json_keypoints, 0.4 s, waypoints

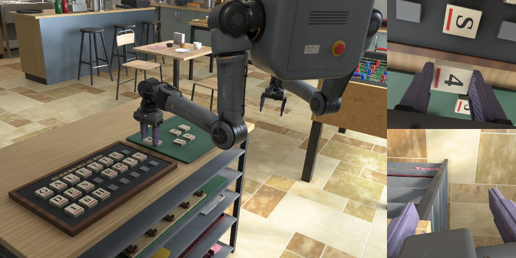R 508 -265 58, 7 0 -100, -67 -74 -5, 94. L 296 421 81, 0 -1 -100, 81 58 0, 46. Base. Camera -928 718 688, 85 -33 -41, -34 -94 5
{"right": {"points": [499.7, -264.7, 177.9, 546.6, -222.8, 60.9, 470.2, -307.3, 55.6]}, "left": {"points": [295.8, 422.0, 200.6, 322.8, 440.5, 80.5, 269.4, 402.2, 80.6]}, "base": [0.0, 0.0, 0.000]}

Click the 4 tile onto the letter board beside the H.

{"right": {"points": [499.9, -264.6, 178.1, 546.7, -222.7, 61.0, 470.4, -307.2, 55.7]}, "left": {"points": [193.7, 529.8, 200.0, 218.9, 547.9, 80.0, 168.3, 511.5, 80.1]}}
